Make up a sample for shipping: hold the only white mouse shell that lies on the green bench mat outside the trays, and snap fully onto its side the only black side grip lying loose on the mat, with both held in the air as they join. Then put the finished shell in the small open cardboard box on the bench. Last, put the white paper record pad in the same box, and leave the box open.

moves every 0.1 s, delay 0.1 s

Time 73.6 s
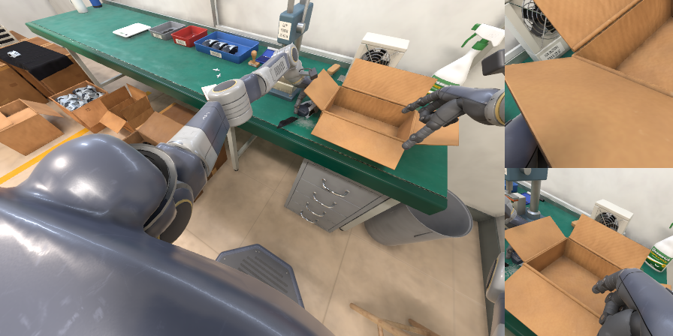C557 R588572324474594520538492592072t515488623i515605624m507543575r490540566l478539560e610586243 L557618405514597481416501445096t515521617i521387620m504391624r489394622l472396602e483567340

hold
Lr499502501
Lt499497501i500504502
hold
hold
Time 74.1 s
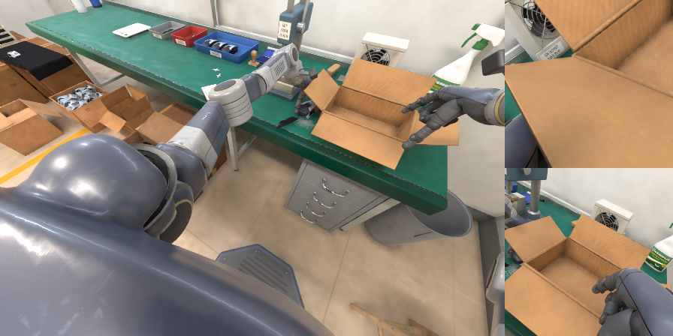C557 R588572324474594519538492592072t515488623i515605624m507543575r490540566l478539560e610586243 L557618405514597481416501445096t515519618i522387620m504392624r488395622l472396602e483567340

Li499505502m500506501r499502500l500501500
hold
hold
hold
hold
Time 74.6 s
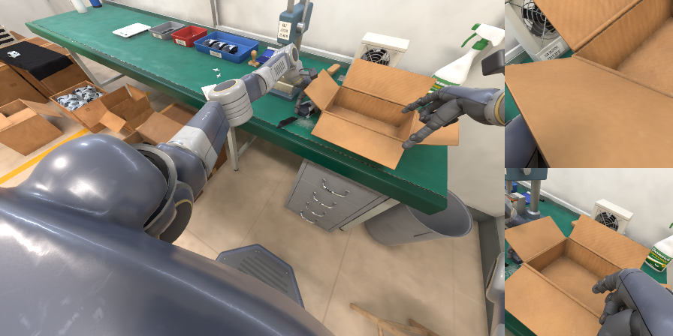C557 R588572324474594519538492592072t515488623i515605624m507543575r490540566l478539560e610586243 L557618405514597480416501445096t515520618i521388620m504392624r488395621l473400604e483567340

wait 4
Lt499498501m501506501
Rt500501500i500498501
R496502502501498499500t500509502i500485502 L497501498
R490505507502496497500t500511501i500483499 L494499499
R480510514504493494500t500514500i500486497 L488493501500501500500
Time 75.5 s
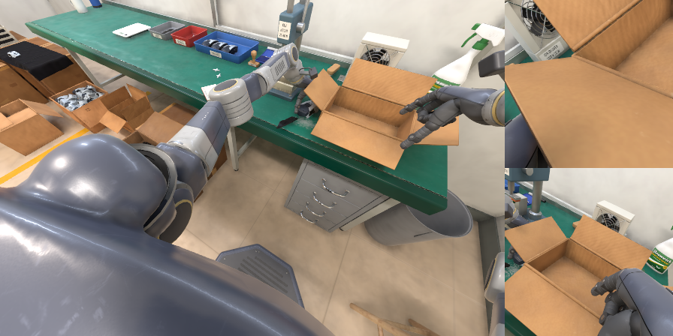C557 R587573325475595520535490593058t515495624i515592626m507543575r490540566l478539560e609587244 L556618405513597480416500445096t515520618i521388620m504393624r488395622l473400604e482567340

R470514521505489492500t500512496i500490488 L480486504
R464516524505487491500t500511490i501489484 L473479504501504498500i500505502m501506502r500498500e475493507
R463517525505487491500t501512483i501490486 L468477501503507497500e464495508
R463517525505487491500t500509486i500497493 L463477498505509496500e456500507
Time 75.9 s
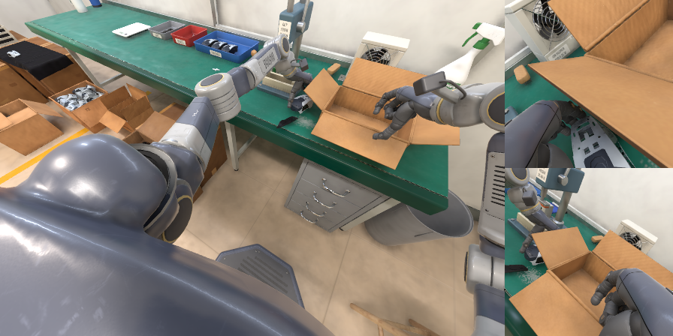C557 R573580336483596523516480597035t516511616i516577609m507543575r490540566l478539560e604590249 L546610407514597481413503451096t515521618i521388621m505393625r487395622l473400604e470565343

R463516524504487492500i500498498 L459477498505509495500e456502503
R463517524503487493500t500504497 L455480500504507496500e460501500
R463516525503487493500t500501501i501496499m500500499 L453483503503502497500e463500499
R463516525502488493500t500507500i501492498m500500497r500500497l500500498 L452488507501496499500e467500497
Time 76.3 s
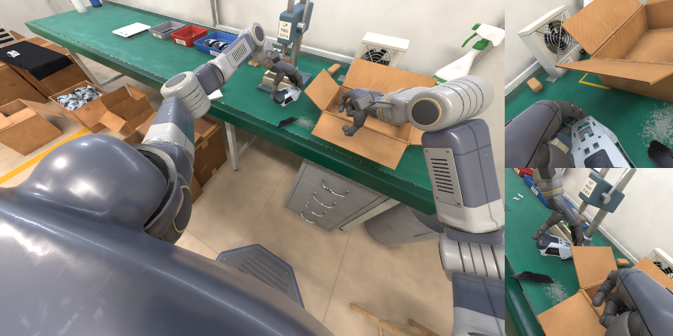C557 R557587347490596525494475597028t516517607i516575607m507543575r490540566l478539560e598591256 L527602408518597487409512459096t515521618i522389621m505393625r487394622l473399604e450566343

R463515524501488493500t500503499i500498500m500500499r500500499l501500500 L452493511499492501500e473498495
R464516524501487493500t500501499i499503501m500500501 L454501513496488502500e479498495
R465517525500487493500r500500501 L457509514495485503500
R467519526499487493500 L464517514494485504500
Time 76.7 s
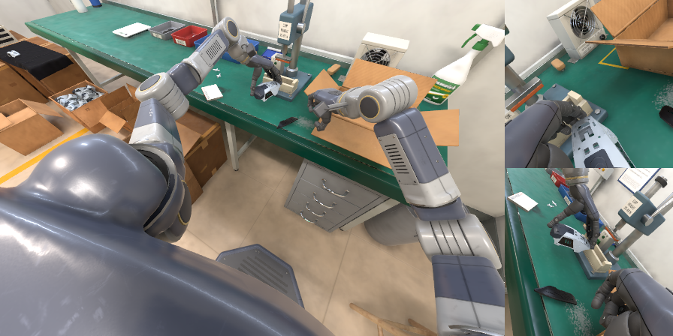C557 R541595359496597523473477593025t516519607i516575608m507543574r490540565l479539559e590588266 L507603414518597486418507444096t515521618i522389621m505393625r487394622l473399604e439566341

R469520527498486492500 L473523511494487503500
R473523527496486492500 L483525507495490502500
R477524528495486491500 L491525503497494502500
R485522523495488492500 L497520500
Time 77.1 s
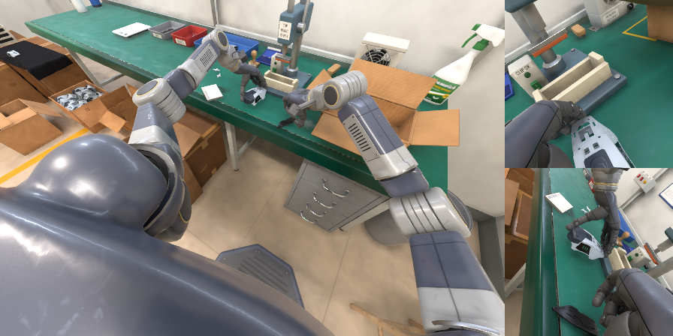C557 R529606371505598517451488586026t516519607i516576608m507543575r490540566l479539560e577582276 L498614418518597481427500432096t515521618i522389621m505393625r487394622l473399604e439569340

R495518516496492493500 L500512499500499500500
R501511508498496496500 L500505498
L500501498
R501499499500500500500 Lt501497501i499504501
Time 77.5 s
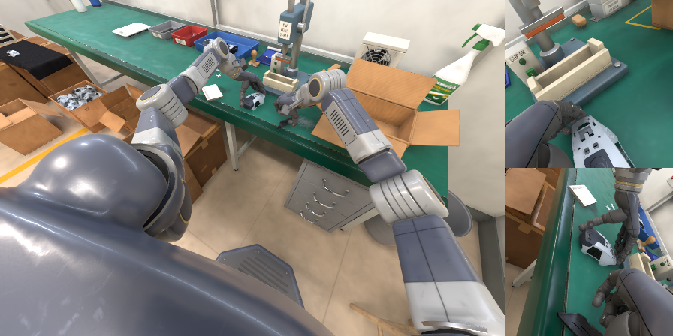C557 R528611376510599513443495582026t516519607i516576608m507543575r490540566l479539560e571579280 L498617418518597481428500431096t515521618i522389621m505393625r487394622l473399604e439572340

hold
hold
hold
hold
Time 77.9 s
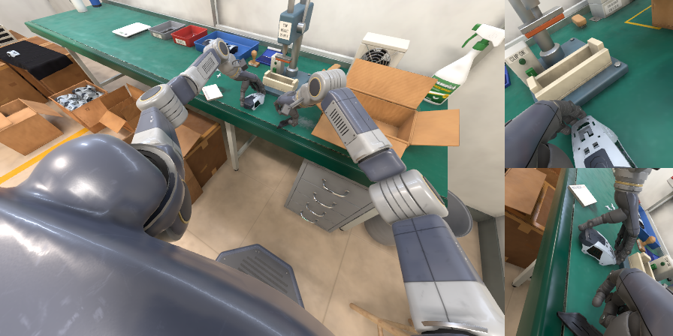C557 R528611376510599513443495582026t516519607i516576608m507543575r490540566l479539560e570579280 L498618418518597481428500431096t516521617i521388620m505393625r487394622l473399604e439572340

R501499498 L502498499
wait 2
R500499498
hold
Lt500498501i499503501m500504500
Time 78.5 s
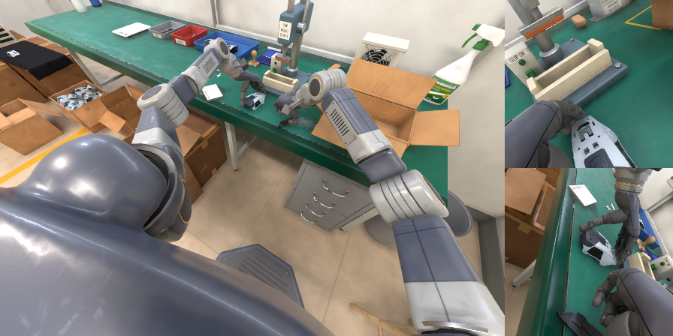C557 R528611376510599513443495582026t516519607i516576608m507543575r490540566l479539560e571579280 L499617418518597481428500431096t516521617i521388620m505393625r487394622l473398604e439571340

L500500498t500499500i500501500m500501500l500499500
Lt500501500i500499500m500499500r500499500
Lt500503499i500498499m500498499r500497499l500498499
Lt500504498i500496498m500497498r500496498l500497499
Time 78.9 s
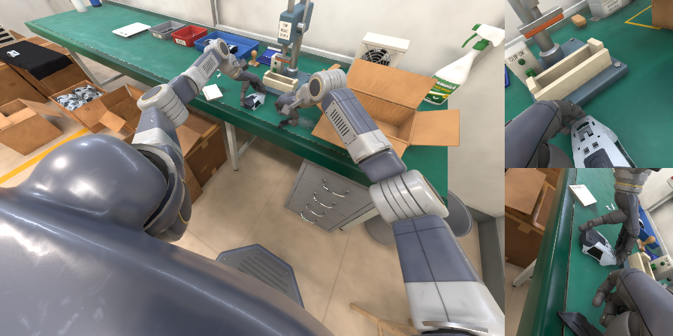C557 R528611376510599513443495582026t516519607i516576608m507543575r490540566l479539560e571579280 L498618418518597481428500431096t516523617i521387620m505391625r487393622l473398603e439572340

Lt500504498i500494496m500495497r500494497l500496498
L501499498501500501500t500509493i500490492m500487490r500484489l500491493
L501500498503501503500t499507495m500487491l498482485
L500500498506501505500t499504496i500494495m500488491r500491493l498485487e494496499
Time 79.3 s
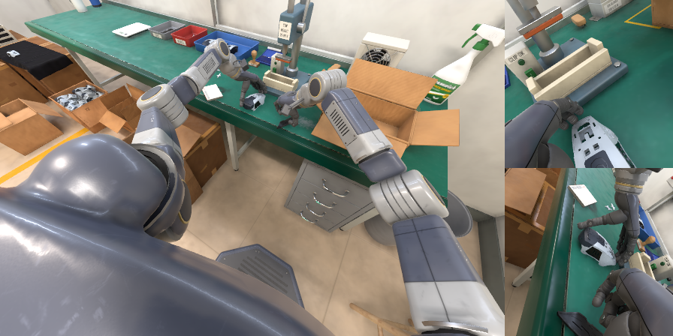C557 R528611376510599513443495582026t516519607i516576608m507543575r490540566l479539560e571579280 L499618418516597483427500431096t516532611i521378613m505381617r487380613l472388596e439572340

L500500497508501507500t499499500r500495496
L501500496510502509500t500499501
L501501496510502509500
L501501497508501507500m499500500
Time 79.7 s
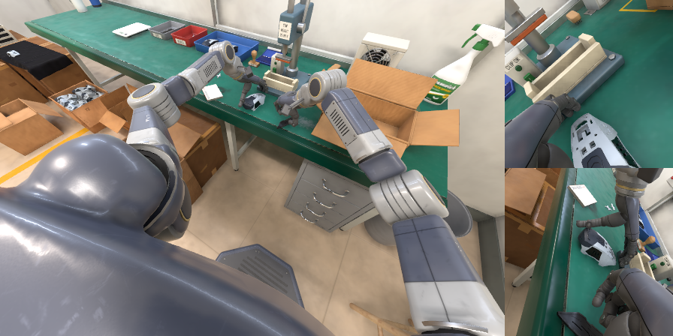C557 R528611376510599513443495582026t516519607i516576608m507543575r490540566l479539560e571579280 L498619418503600496426500433096t515531612i521376611m505374612r487375609l471379588e434570339

L500500498505501504500
Lt500501499
L500499498
hold
Lt500495503i500504503m500505504r500504504l501503504
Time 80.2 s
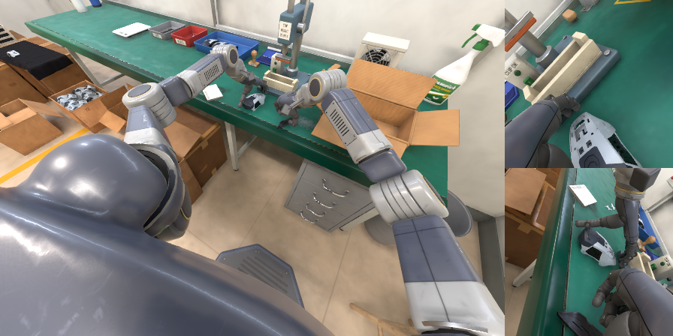C557 R528611376510599513443495582026t516519607i516576608m507543575r490540566l479539560e571579280 L498619418500600500425500434096t515532611i521376611m504374612r487375609l471379588e433569338

hold
Li500504503m500505504r500505504l501504504
Lt500498502i500503503m500505504r500506504l500505505
Lt500499501i500503503m500505504r500506504l500505505
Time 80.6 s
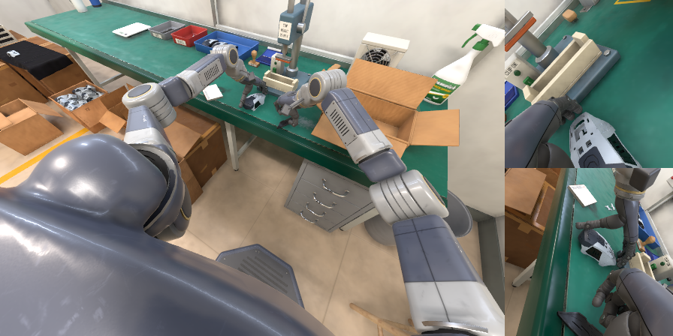C557 R528611376510599513443495582026t516519607i516576608m507543575r490540566l479539560e571579280 L498619418500600500425500434096t515527614i521380615m504380617r487380614l472385594e433569338

Lt500499501i500504503m500506504r500505504l500505504
Lt500498501i500505503m500506503r500505503l500505504
Lt500496502i500505503m500506503r500506503l500504503
Lt500495503i500504503m500505503r500506503l500504503
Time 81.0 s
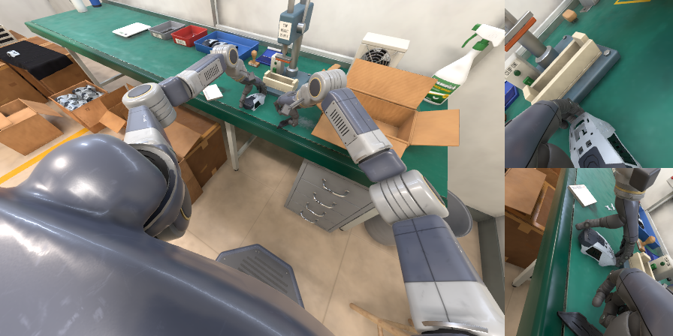C557 R528611376510599513443495582026t516519607i516576608m507543575r490540566l479539560e571579280 L498619418500600500425500434096t515524616i521385618m504387622r487387618l472391599e433569338

Lt500495503i500504503m500505503r500505503l500507505
Lt500500501i500499500m500505503r500504502
Lt500502499m500505502r500505502
Lt500493503i500507503m500502500l500501500
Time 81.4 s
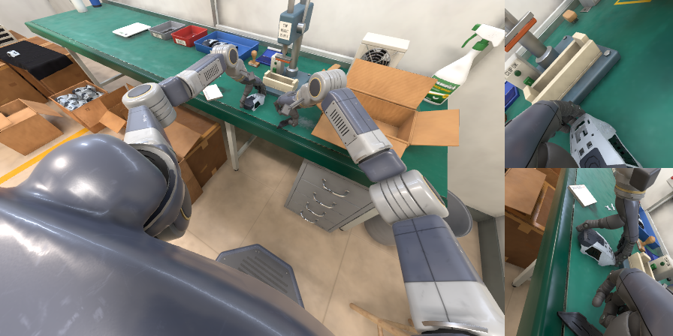C557 R528611376510599513443495582026t516519607i516576608m507543575r490540566l479539560e571579280 L498619418500600500425500434096t515523618i521385619m504392625r487393621l472398603e433569338

Lt500476506i499515505m500505500l500499500
Lt500462507i499522506m500509500r500501500
Lt501461505i499524506m501512501
Lt500467504i499527507m501515502
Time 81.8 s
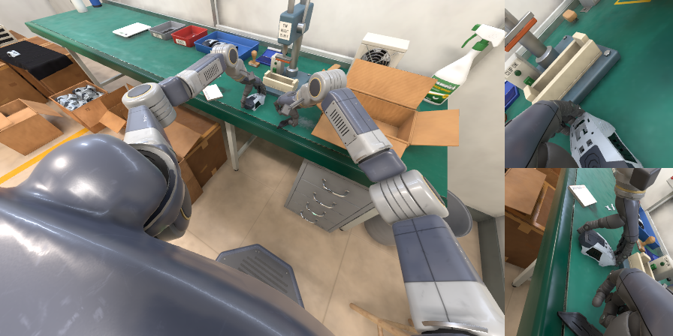C557 R528611376510599513443495582026t516519607i516576608m507543575r490540566l479539560e571579280 L498619418500600500425500434096t515514621i522386620m503392624r487395622l471397603e433569339

hold
hold
hold
L500497499
L500493499
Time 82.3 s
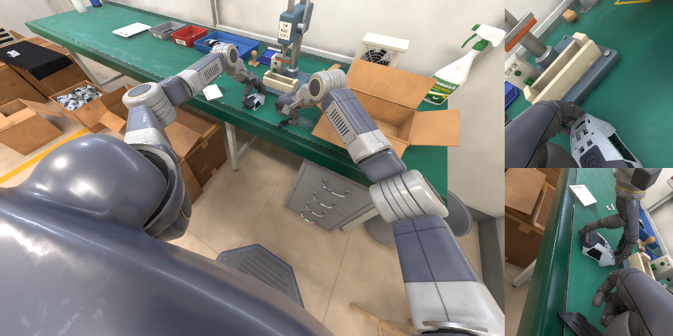C557 R528611376510599513443495582026t516519607i516576608m507543575r490540566l479539560e571579280 L498619418500600500425500434096t515511622i522388621m504393625r487395622l472397603e433569339

L499489499
L498486498
L498487497t500473502i498527506m501515501
L498490497
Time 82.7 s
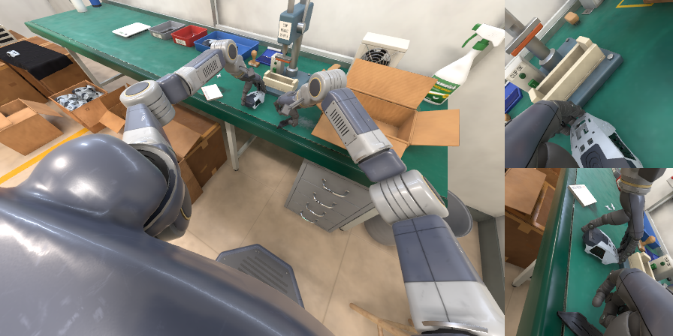C557 R528611376510599513443495582026t516519607i516576608m507543575r490540566l479539560e571579280 L497614418500600500425500434096t516510623i522386620m504392624r487395622l472397603e432567338

hold
hold
Lt498474502i499529507m501517502
hold
Lr500506500l501506503
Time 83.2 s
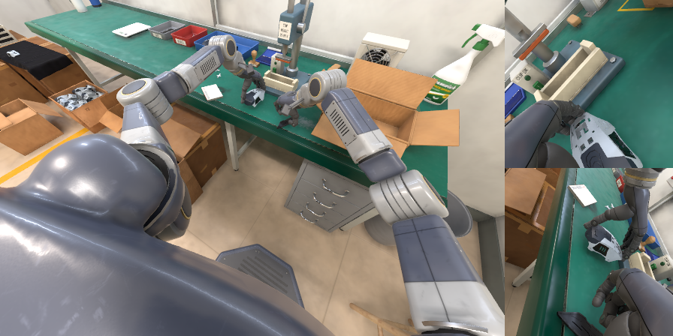C557 R528611376510599513443495582026t516519607i516576608m507543575r490540566l479539560e571579280 L497613417500600500425500434096t516510623i522386620m504391624r487395622l472397603e431567338

L500498499i499520506r500515502l499513506
Lr498517502l496515506
Lr499517501l497515505
Lt498475501r500516500l499514503
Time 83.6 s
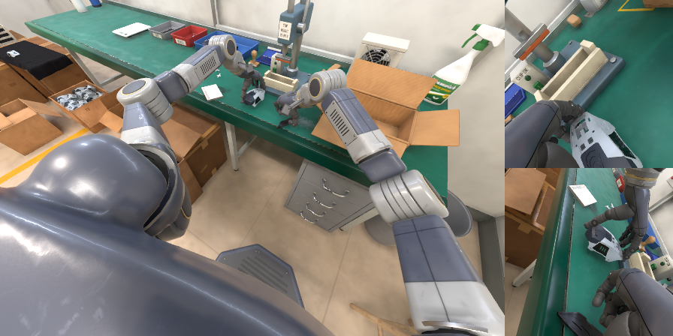C557 R528611376510599513443495582026t516519607i516576608m507543575r490540566l479539560e571579280 L497613418500600500425500434096t516510623i522385619m504391624r486413624l469412609e431567338

Lr501516499l501512502
Li498522507r501514498l502509501
Li498520506r501512498l502506500
Lt498477501l501504499
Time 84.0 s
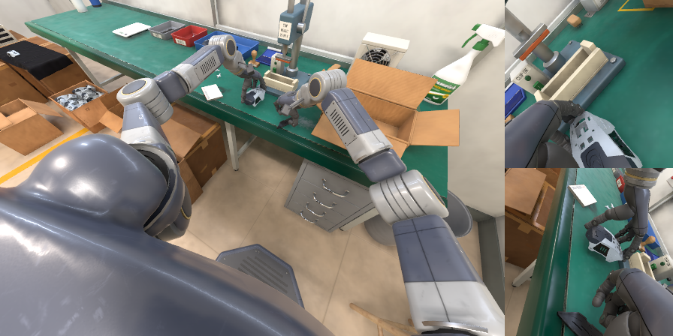C557 R528611376510599513443495582026t516519607i516576608m507543575r490540566l479539560e571579280 L497613418500600500425500434096t516507624i522383619m503391624r487431622l470425611e431567338

hold
hold
R502503502
R504508505501500499500
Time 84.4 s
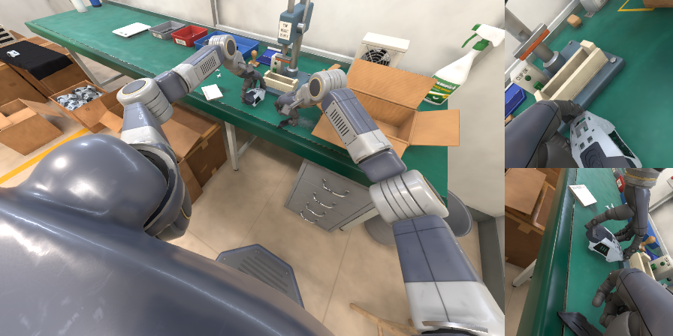C557 R529612376510599513443495582026t516519607i516576608m507543575r490540566l479539560e570579280 L497613418500600500425500434096t515508623i522384619m503391624r488435621l471427610e431567338

R506514509501501499500
R508518512500501499500
R508517512500501499500
R506513509
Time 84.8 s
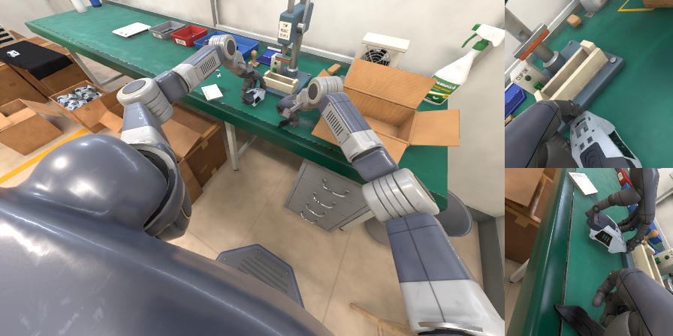C557 R532619382512598513444496583026t516519607i516576608m507543575r490540566l479539560e566579281 L497613418500600500425500434096t515508623i522384619m503392624r488435621l471427610e431567338

R504509505
R503504502
R502501500
hold
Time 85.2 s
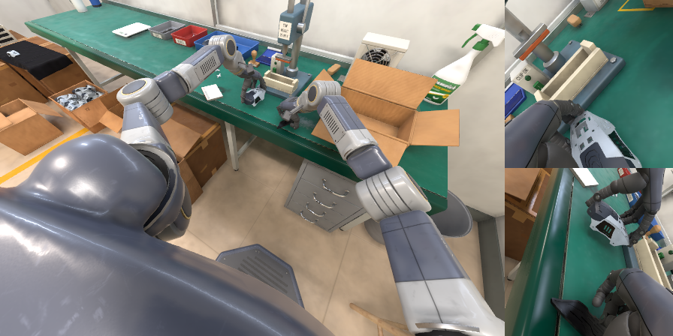C557 R533622384512598513445496583026t516519607i516576608m507543575r490540566l479539560e564579282 L497613418500600500425500434096t515508623i522384619m503392624r488435621l471427610e431567338

hold
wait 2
R500501498
R500503499
R500504499
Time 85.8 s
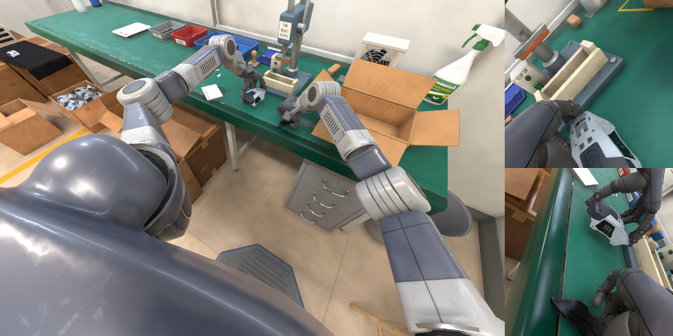C557 R533622384512598513445496583026t516519607i516576608m507543575r490540566l479539560e564579282 L497613418500600500425500434096t515508623i522384619m503391624r488435621l471427610e431567338

R500504498
R500505498
R500499498t501499500
hold
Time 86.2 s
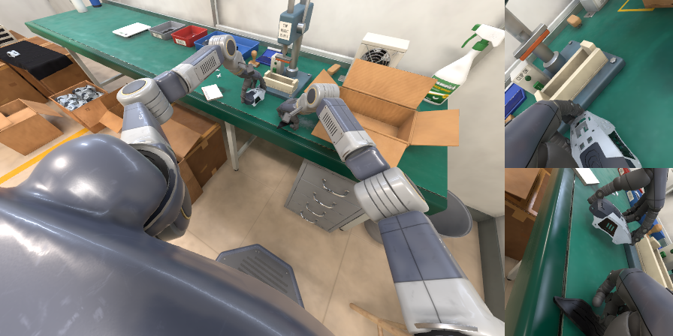C557 R533623384512598513445496583026t515519606i516576608m507543575r490540566l479539560e563580282 L497612418500600501425500434096t515508623i522384619m503391624r488435621l471427610e432567339

hold
hold
hold
hold
R501498498t500501500i500498500
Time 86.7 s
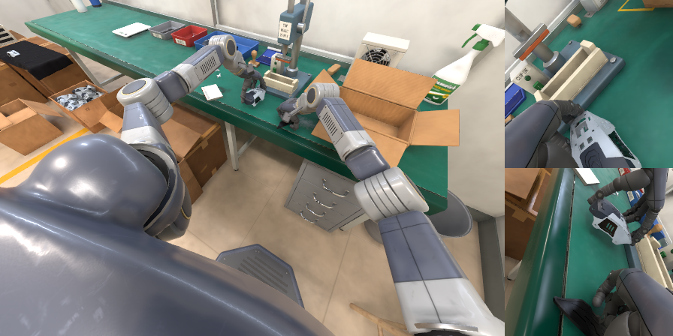C557 R533623384512598513445496583027t516518606i516576608m507543575r490540566l479539560e564580282 L497613418500600500425500434096t515508623i522384619m503392624r488435621l471427610e431567338

Rt501505500i501495500
hold
Ri501495500
Rt500502500i500495500
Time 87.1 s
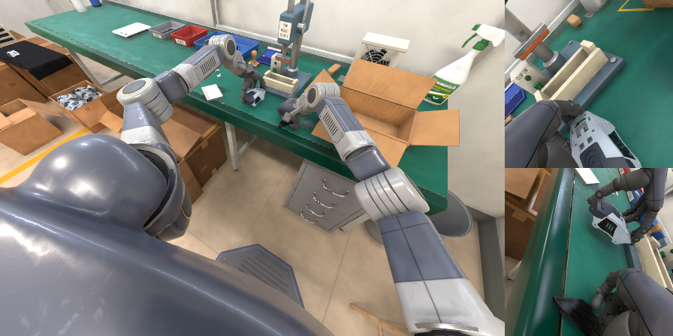C557 R533623384512598513445496583020t517522606i517571608m507543575r490540566l479539560e564580282 L497613418500600500425500434096t515508623i522384619m503391624r488435621l471427610e431567338

Ri500495500
Rt499496500i500495500
Rt500499500i500499500
Rt500503499i500498499m500500498r500501499l500500499
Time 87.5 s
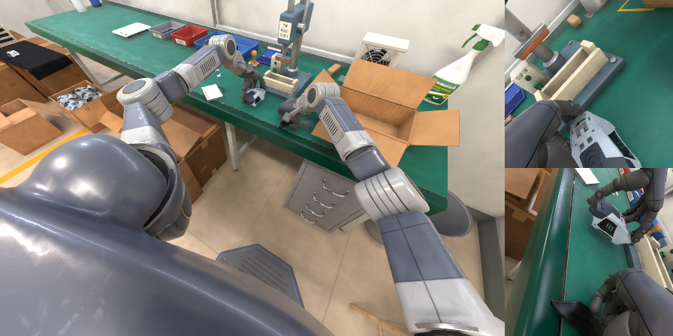C557 R533623384512598513445496583019t517521606i517566608m507543575r490540566l479539560e564580282 L497613418500600500425500434096t515508623i522384619m503391624r488435621l471427610e431567338

Rt501507498i501496497m500500497r500500497l500500497
Rt500508498i501494497
Ri501493497m500500497r500500497
Rt500506499i501492497m500500497r500500497l501501498
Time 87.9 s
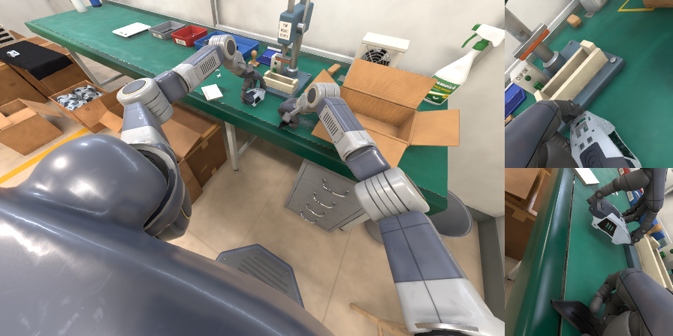C557 R533623384512598513445496583014t517526605i518565607m507543572r490540563l479539557e564580282 L497613418500600500425500434096t515508623i522384619m503391624r488435621l471427610e431567338

Rt501506499i501493498m500500497l501501498
Rt501504500i501496500m500500497r500500497l501501498
R500498498t501500502i500500503m499500505r500500505l500499504
R500496498t500501502i499504503
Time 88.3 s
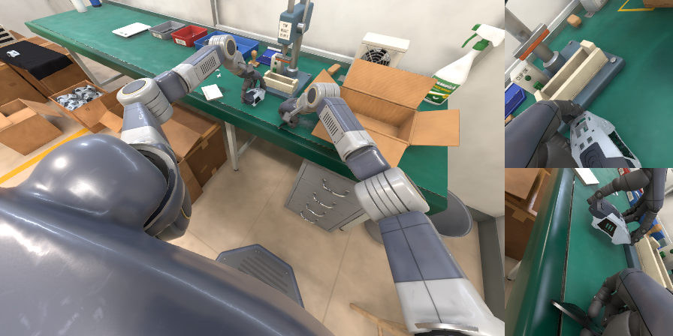C557 R533623384512598513445496583004t518532605i519558606m507543569r490540561l479540555e564580282 L497613418500600500425500434096t515508623i522384619m503392624r488435621l471427610e431567338

R500495497t500503501i499504502
R499493497m500501502
R499492496t500505500
Rt500504500
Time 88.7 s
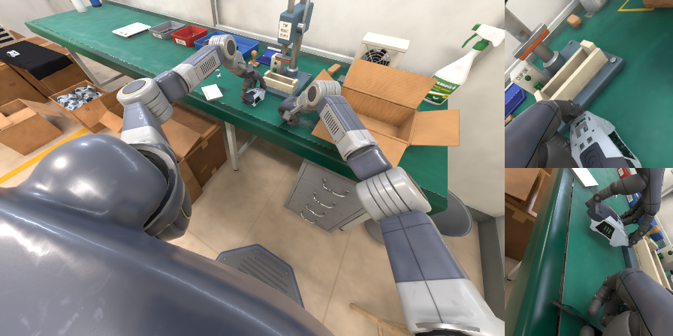C557 R533620383512598513445496583003t518535606i518562608m506544574r490540566l479539559e565579282 L497613418500600500425500434096t515508623i522384619m503392624r488435621l471427610e431567338

hold
R500499498
hold
hold
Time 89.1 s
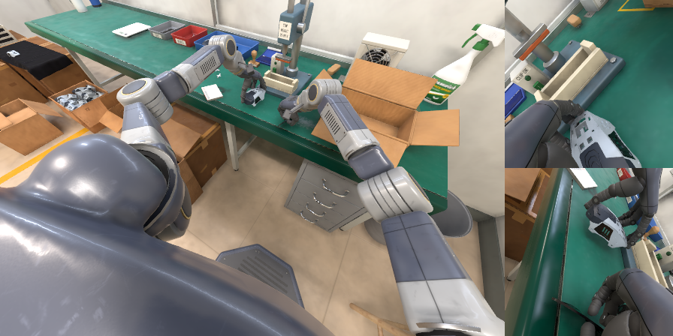C557 R533620383512598513445496583000t518538606i518562608m506544574r490540566l479539559e565579282 L497613418500600500425500434096t515508623i522384619m503392624r488435621l471427610e431567338

Rt500501500
hold
Rt500501500
Rt500501500
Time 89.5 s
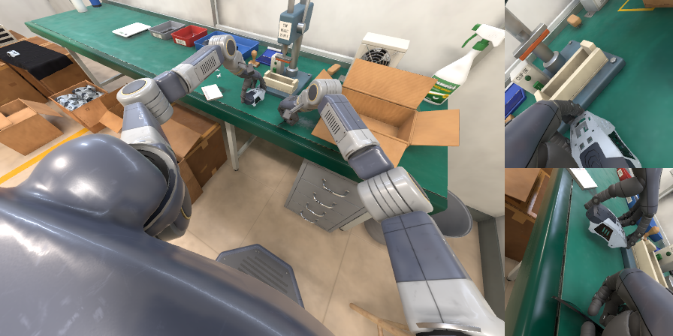C557 R533620383512598513445496583000t518538606i518562608m506544574r490540566l479539559e565579282 L497613418500600500425500434096t515508623i522384619m503392624r488435621l471427610e431567338

hold
Rt500497500
Rt500500499i500496499m500500499r500500499l500500499
Rt499502500i500496500m501500500r499500500l500500501
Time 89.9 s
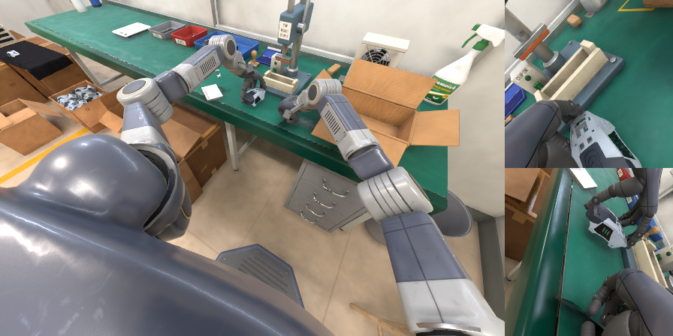C557 R533620383512598513445496583000t518537606i518562608m506544574r490540566l479539559e565579282 L497613418500600500425500434096t515508623i522384619m503391624r488435621l471427610e431567338

Rt500502500i501495500m500499500l500500501
Rt500497500i500501500m500500501r500500501l500500501
Rt500498500i500501500
Rt500500499i500500499m500501500r501500499l500500499
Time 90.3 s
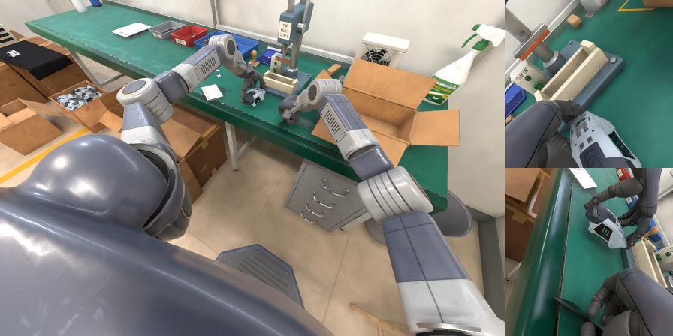C557 R533620383512598513445496583000t518537606i518560608m506543574r490540566l479539560e565579282 L497613418500600500425500434096t515508623i522384619m503392624r488435621l471427610e432567338

Rt500495500i499505500r500500499
Rt499486501i498513500
Rt499484500i498515500
Rt499488501r500500501
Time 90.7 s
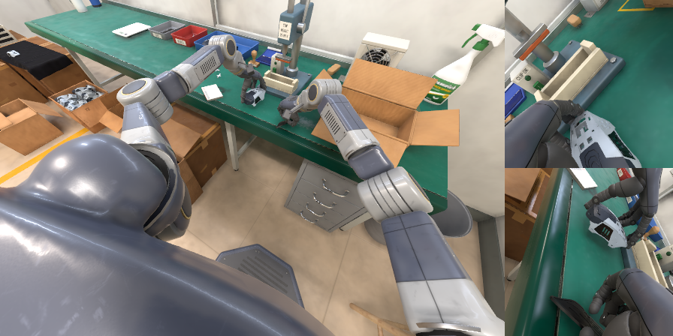C557 R533620383512598513445496583017t517526607i517571608m506544574r490540565l478539559e565579282 L497613418500600500425500434096t515508623i522384619m503391624r488435621l471427610e431567338

Rt499493500
Ri500501500
hold
hold
hold
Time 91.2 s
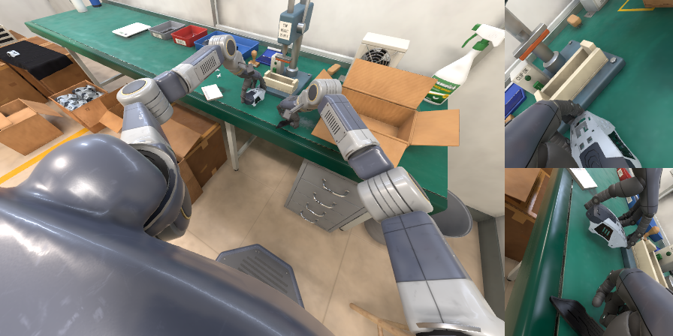C557 R533620383512598513445496583026t516519607i516575607m506544574r490540566l478539559e565579282 L497613418500600500425500434096t515508623i522384619m503392624r488435621l471427610e431567338

hold
R500502498499502499500
R500504498499504499500
R500505499499505499500
R501505498498505499500
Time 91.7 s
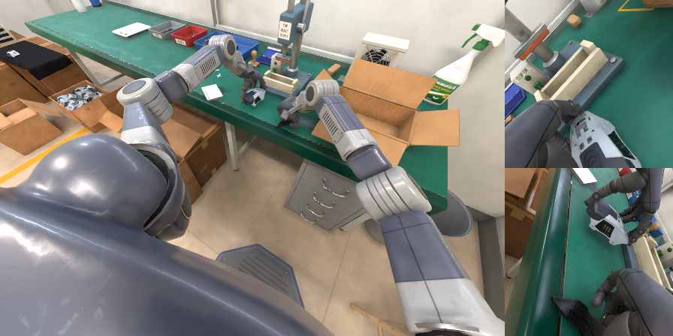C557 R533622383514598511449498586026t516519607i516575607m506544574r490540566l478539559e564579282 L497613418500600500425500434096t515508623i522384619m503392624r488435621l471427610e431567338

R501502498
R500500498
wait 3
Rt501504499i501496500
Rt501505499i501495500
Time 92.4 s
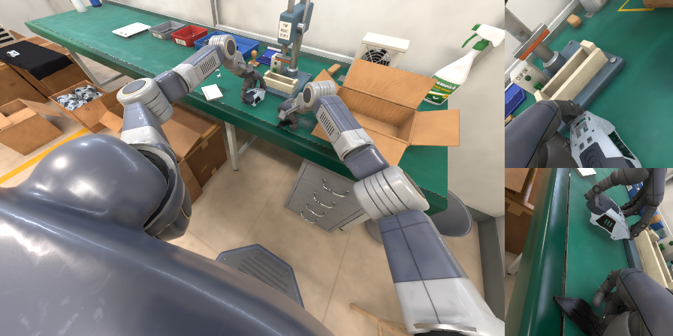C557 R533623383515598509451499587026t516519607i516575607m506544574r490540566l478539559e563579282 L497613418500600500425500434096t515508623i522384619m503392624r488435621l471427610e431567338

hold
Rt500502500i500495500
Ri500495500
Rt500502500i500495500
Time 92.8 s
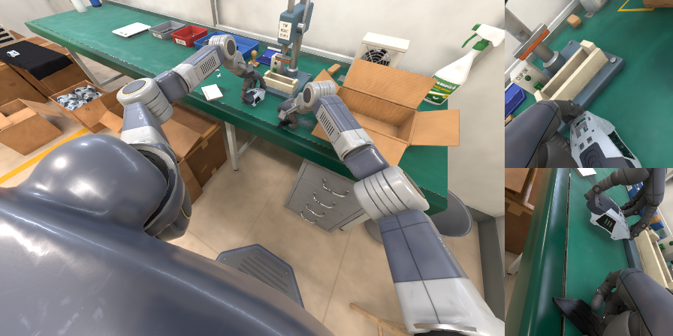C557 R533623383515599509451499587018t517524606i517569607m506544574r490540566l478539559e563579282 L497613418500600500425500434096t515508623i522384619m503392624r488435621l471427610e431567338

Rt500503500i500495500
Rt500499500i500499500
Rt500501499i500498499m500500499r500501498
Rt501503499i501497498m500500497r500500497l501500497
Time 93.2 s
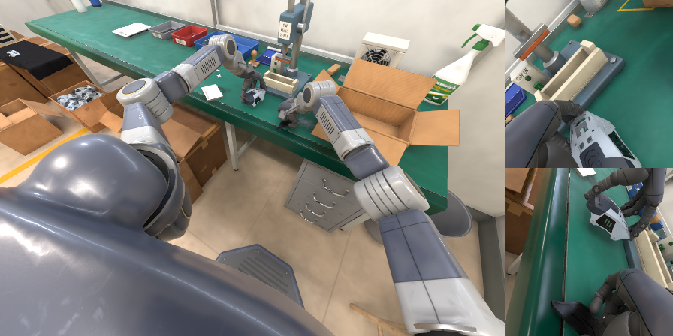C557 R533622383515598509451499587017t517524606i517566608m506544574r490540566l478539559e563579282 L497613418500600500425500434096t515508623i522384619m503392624r488435621l471427610e432567338

Rt501505499i501496498
Rm500500497r500500497
Rt500503499m500500497r500500497l501500498
Rm500500497r500500497l500500498
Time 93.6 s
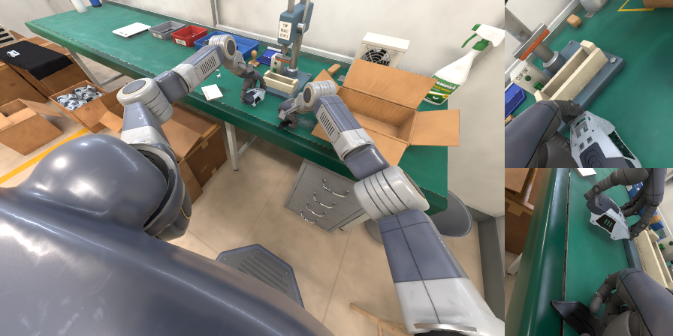C557 R533622383515599509451499587015t517525606i518567608m506544570r490540562l479539556e563579282 L497613418500600500425500434096t515508623i522384619m503392624r488435621l471427610e431567338

Rm500500497r500500497l500500498
hold
R499496498m500500497r500501498l500501498
R499493498
R499491498
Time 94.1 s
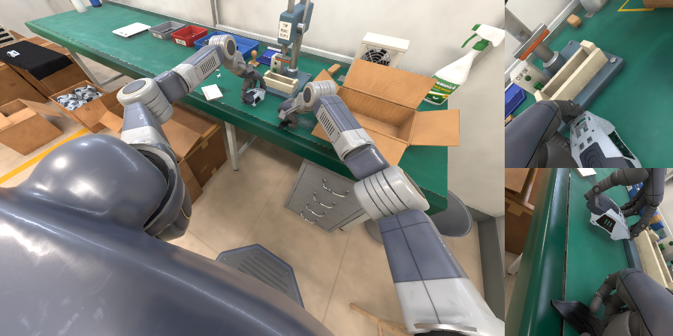C557 R532622382515599509451499587015t517526606i518567608m506544566r490540559l479540553e563578282 L497613418500600500425500434096t515508623i522384619m503391624r488435621l471427610e431567338

R499491497t500503499i501495499m500500498r499501499l500501499
Ri500497500
Rt500502500i500497500r499501499
Rt500503501i500497501m500499510r500499508l501498507
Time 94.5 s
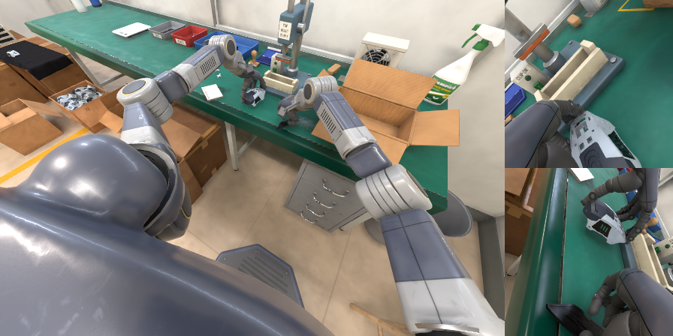C557 R532619382515598509451499587009t517529605i518562606m506544564r490541558l478541552e564578282 L497613418500600500425500434096t515508623i522384619m503391624r488435621l471427610e432567338

Rt500504501i500497501
Rt500504501i500497502
Rt500504500i500496501l500500502
Rt500504500i500495500
